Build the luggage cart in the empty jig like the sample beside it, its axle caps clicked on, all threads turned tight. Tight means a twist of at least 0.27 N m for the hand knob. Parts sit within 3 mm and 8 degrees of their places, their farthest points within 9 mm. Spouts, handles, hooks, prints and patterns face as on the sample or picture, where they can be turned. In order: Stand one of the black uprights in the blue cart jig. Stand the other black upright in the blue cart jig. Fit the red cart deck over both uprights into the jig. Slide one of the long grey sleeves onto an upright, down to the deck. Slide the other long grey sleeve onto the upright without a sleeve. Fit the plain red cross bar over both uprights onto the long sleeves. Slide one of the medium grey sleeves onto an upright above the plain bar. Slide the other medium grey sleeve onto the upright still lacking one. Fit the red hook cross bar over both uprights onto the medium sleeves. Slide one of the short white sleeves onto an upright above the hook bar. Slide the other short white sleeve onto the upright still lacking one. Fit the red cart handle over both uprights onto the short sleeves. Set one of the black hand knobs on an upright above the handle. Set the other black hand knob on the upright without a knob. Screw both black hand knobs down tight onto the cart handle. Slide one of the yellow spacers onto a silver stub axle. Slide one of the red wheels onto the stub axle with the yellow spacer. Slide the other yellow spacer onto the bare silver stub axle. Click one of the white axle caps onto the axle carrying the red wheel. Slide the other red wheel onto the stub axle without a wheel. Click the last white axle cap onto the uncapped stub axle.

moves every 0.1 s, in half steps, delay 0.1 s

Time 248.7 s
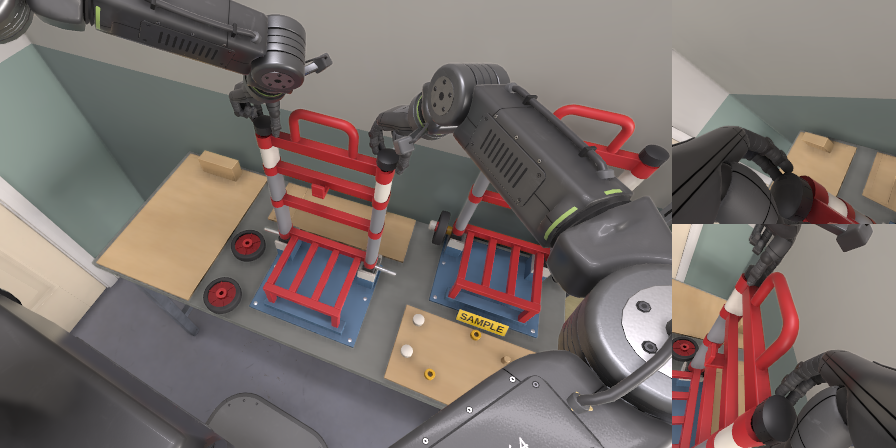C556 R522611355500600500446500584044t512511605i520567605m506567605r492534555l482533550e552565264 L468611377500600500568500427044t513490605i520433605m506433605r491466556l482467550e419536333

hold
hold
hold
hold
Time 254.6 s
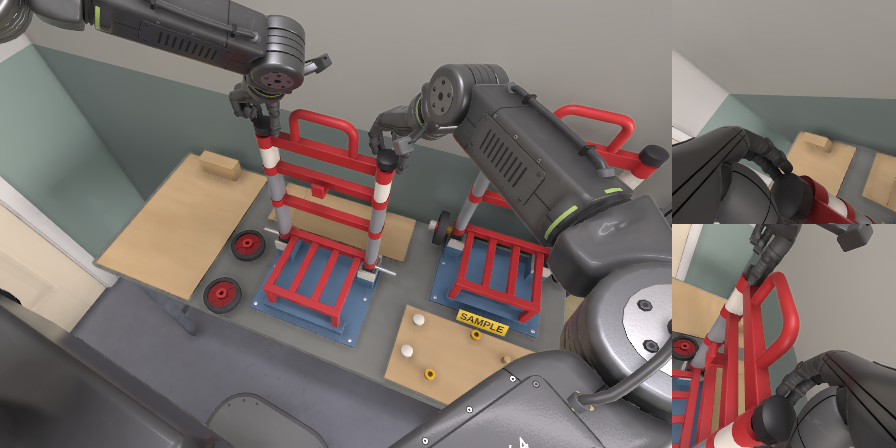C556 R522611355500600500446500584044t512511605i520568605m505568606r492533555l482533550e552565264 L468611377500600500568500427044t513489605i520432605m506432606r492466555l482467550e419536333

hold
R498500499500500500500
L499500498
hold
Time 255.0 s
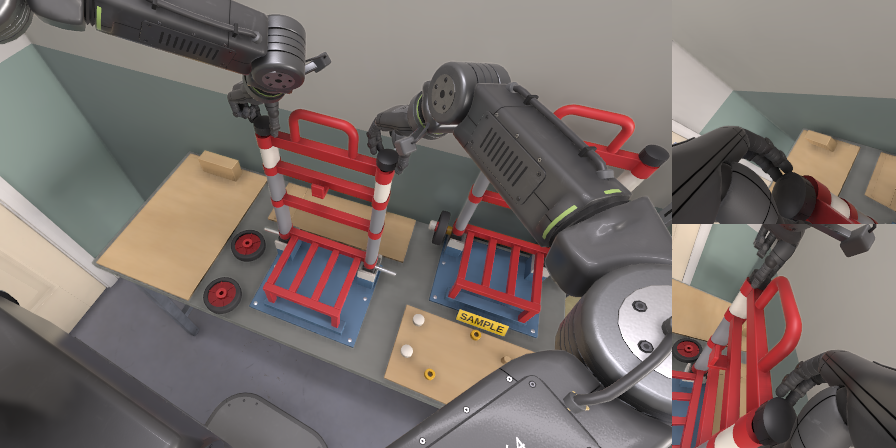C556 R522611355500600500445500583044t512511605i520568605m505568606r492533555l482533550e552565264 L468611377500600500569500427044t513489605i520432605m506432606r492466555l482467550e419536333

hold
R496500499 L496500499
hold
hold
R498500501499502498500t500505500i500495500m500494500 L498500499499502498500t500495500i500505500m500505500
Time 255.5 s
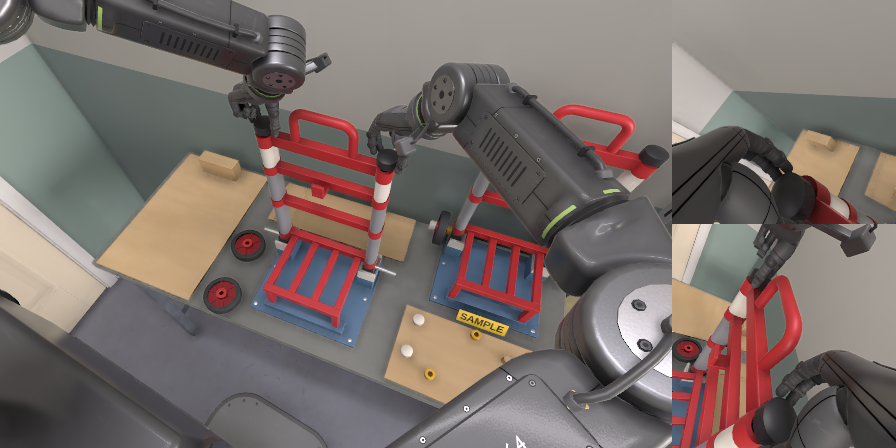C556 R522611355500600500445500584044t512511605i520568605m505568606r492533555l482533550e552565264 L468611377500600500569500427044t513489605i520432605m506432606r492466555l482467550e419536333

R498500499500508500500 L498498499499508498500
R498498499500524500500t500505500i500495500m500494500 L498498499500524500500t500495500i500505500m500505500
R498498499500544500500t500504500i500495500m500494500 L498498499500542500500t500495500i500505500m500506500
R496498499499574498500t500504500i500495500m500494500 L498498499500572500500t500496500i500506500m500506500e441496518
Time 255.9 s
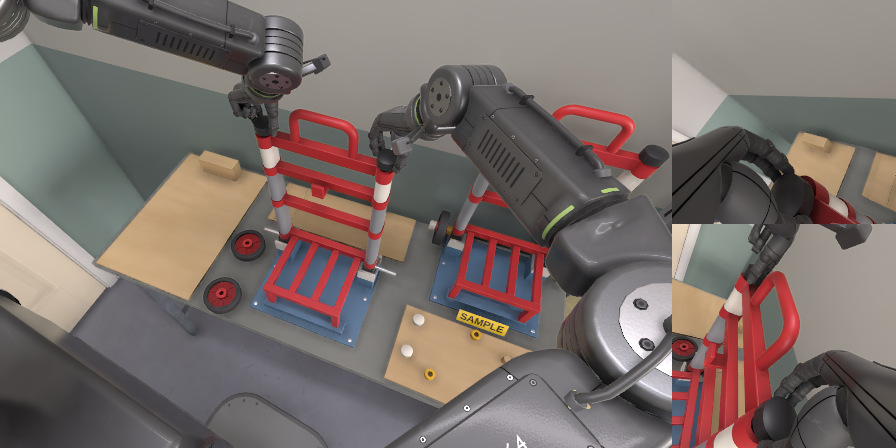C556 R522611355500600500451500587034t512516605i520563605m505562606r492533555l482533550e552564264 L468611377500600500563500423034t513484605i520438606m506437606r492466555l482467550e418536333

R496498499499600498500t501500500i500495500m500499499 L498498499500600500500t499500500i500506500m500501500
R495498497500618500500i500495500m500501499 L497500497500620500500t500496499i500502499m500502499e380522546
R496498499502626499500t502508499i500498500m500495499 L497500497499628498500t500488498i500504499m500505498r500500498l501500498e360560566
R499498498502630499500t502516497i500496499m500491498r500501498l501500498e443446542 L498500499499630498500t501481495i499507498m499508497e356580567
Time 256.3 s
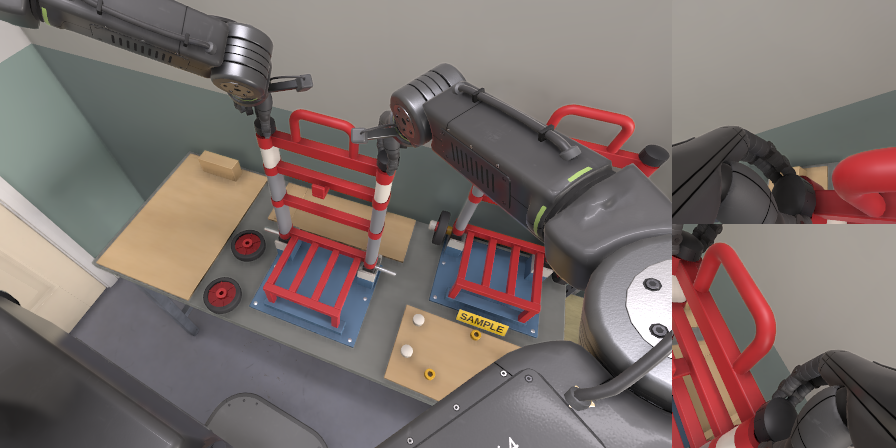C556 R522611355500600499511501599031t512516605i520558606m506560605r492533555l482533550e546551264 L468611376499600499506499400031t513483605i520440605m506440605r492466555l482467550e400537339

R500498500501632498500t502520495i499493497m499488496r500500497 L498498501499630498500t501481495i499509498m499509497r500500497
R502498499501632498500t502518496i499492498e427472569 L498498501499630498500t501481495i499510498m500510497l500500498
R501496498501632498500i499492498m499487496r500500498l501500498e413472577 L499498498500630500500r500500498
R501496496501632498500t502518495r500500498e399476580 L499498496499630498500t500482495r500500498l500500498
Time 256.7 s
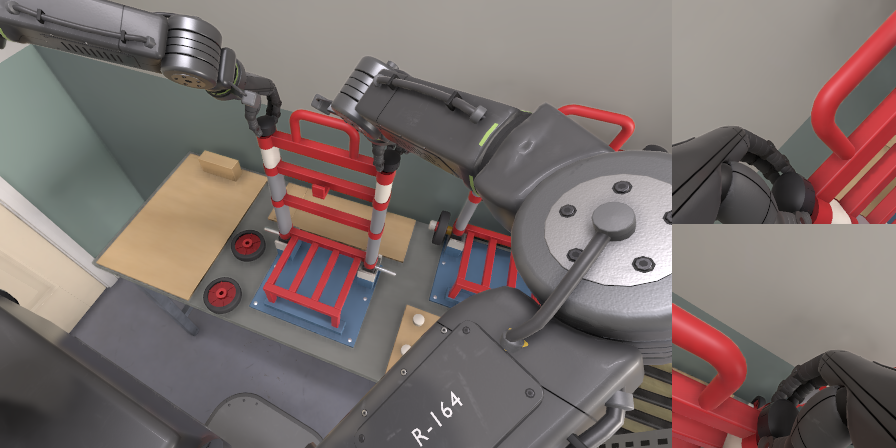C556 R522611356499600499574501568027t512518604i520557605m505560605r492533552l483533547e535545273 L468611377499600499438498421029t514482605i520440605m505440605r492466552l482467547e381549346

R500496494499630498500r500500498l500500498e397486579 L499498498501628498500r500500498l501500498
R498498494499622498500e383486574 L499498498499620496500
R498498494499606498500t501518495r500500498l500500498e377486566 L499498498499604496500r500500498l500500498
R497496497499572498500e400488545 L501498498499572496500
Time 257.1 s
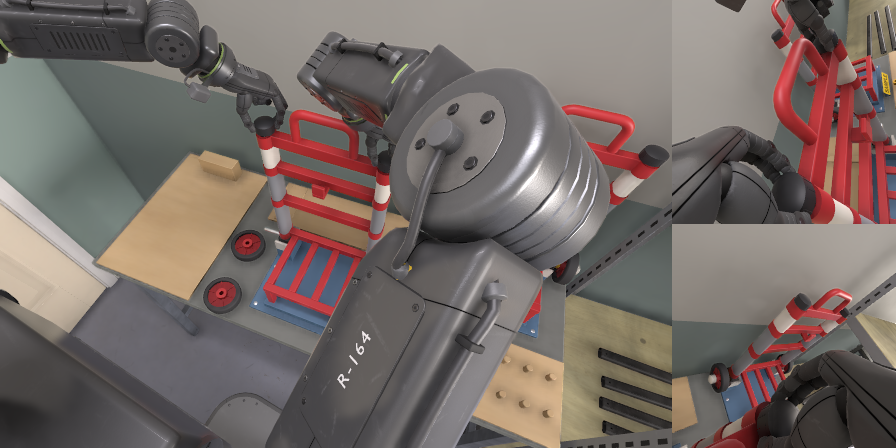C556 R522611355499600500599501513027t513518604i520557605m505559606r492533550l482533546e523542282 L468611377498600500405498470029t514482604i520440605m505440605r492466550l483467545e375557348

R499496496500540500500t501515496i499494498m500489496r500501498l500501498
Rt501513498i499496499m500490497 L503496495499516498500t500484496i499509498m500508498r500499498l500499499
Lt499487497i499507498m500506498
Rr499501499l500501499
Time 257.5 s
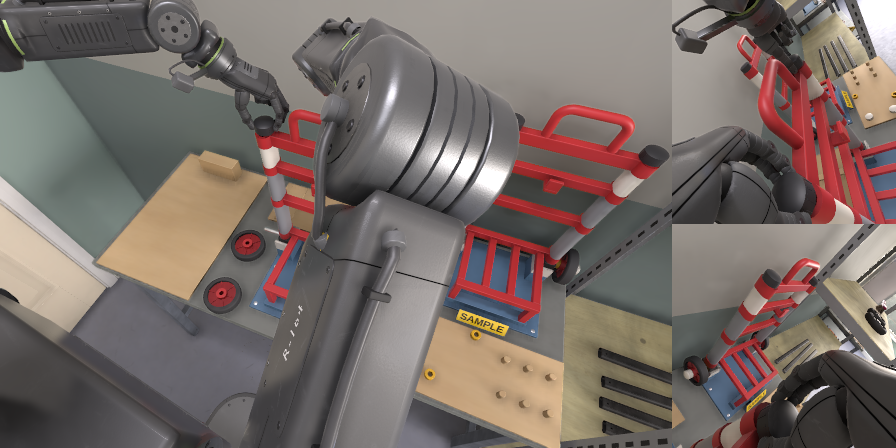C556 R522611355499600500599501488028t512518605i520557605m505559606r492534548l482534544e511540287 L468611377500600500400500494029t514482604i520441605m505440605r492466548l482466544e375563350

Lr499499499l500499499
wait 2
Rt501513497r500501499
R502496493 L500496494
R502496491 L502496493501500502500
hold
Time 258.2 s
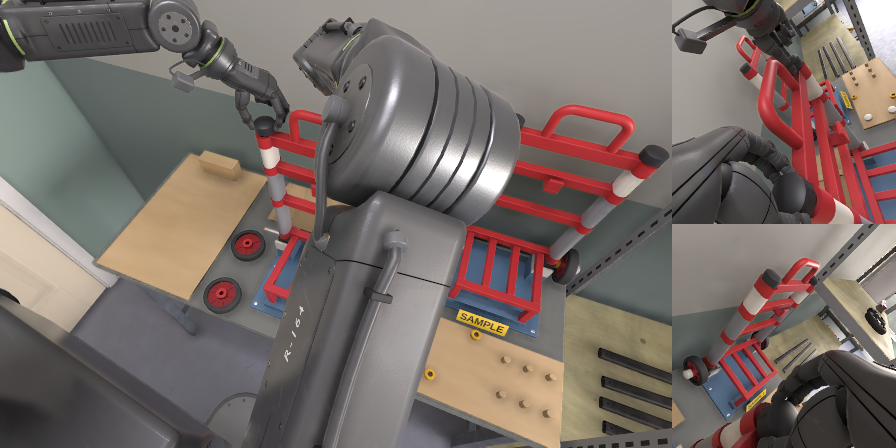C556 R522611355499600499599501488028t512518605i520557605m505559606r491536547l482535543e511540287 L468611377500600499400500494029t513482604i520441605m505440605r491465547l482465543e375563350

hold
hold
R501496496502496499500t501511498m500491497 L501496496502498499500t500488498i499506499m500505499r500499500
R501496496502494499500t500505499i500499500m500496499 L501496496502494499500t500495499i500503499m500502499
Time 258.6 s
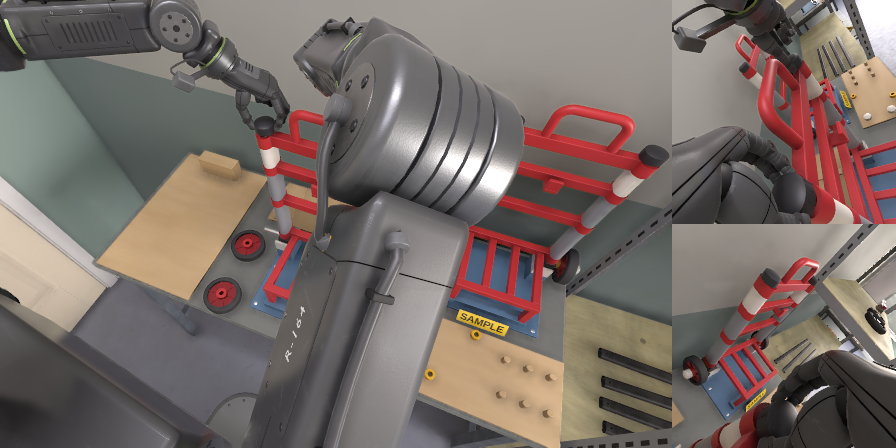C556 R522611355499600500599501489028t512518605i520557605m506559606r491536547l482535543e511540287 L468611377499600500400499494029t513482605i520441605m505440605r491465547l482465543e376563350

R501496496502492499500t500499500i500501500m500501500 L501496496502492499500t500501500i500499500m500499500r500501500
R500496494500488500500i500501500 L501496496500488500500m500499500r500501500
R500498494500474500500t500499500i500502500m500502500 L501496496500474500500t500501500i500498500m500498500
R501498496500454500500t499498500i500502500m500502500 L499498496500454500500t500502500i500497500m500498500
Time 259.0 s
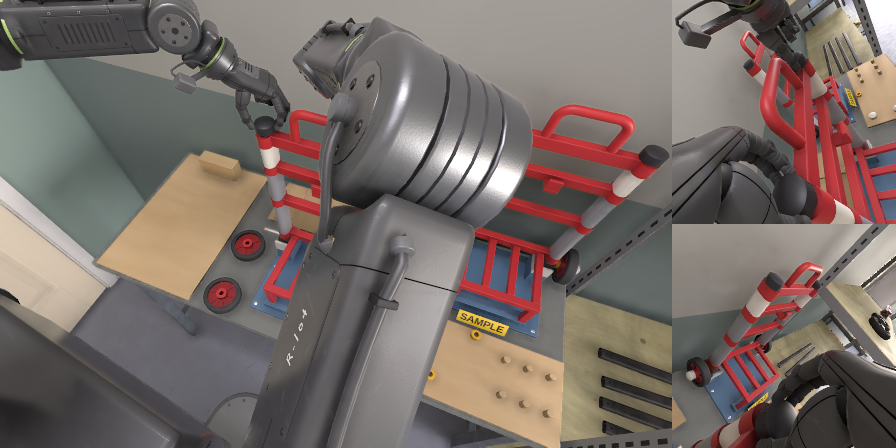C556 R522611355499600500600501496032t513516605i520559605m506561606r491536547l482535543e512539285 L468611377499600500401499487033t513485605i520439605m505439605r491465547l482465543e375562350

R501500496500422500500t499496500i500505500m500505500e570498459 L501498496500422500500t500504500i500495500m500495500
R501500496500392500500t500494500i500508500m500507500r500498502l501498502e613518441 L501498496500392500500t500505500i500494500m500494500r500501503l500501501
R501498496500370500500t500496500i499508500m500505499r500498505l500499504e636534427 L501498496500372500500t500503500l500502505e541436481
R503498497502362501500i500504500r500499504e637552423 L503496497502362499500m500498500r500501506l500501503
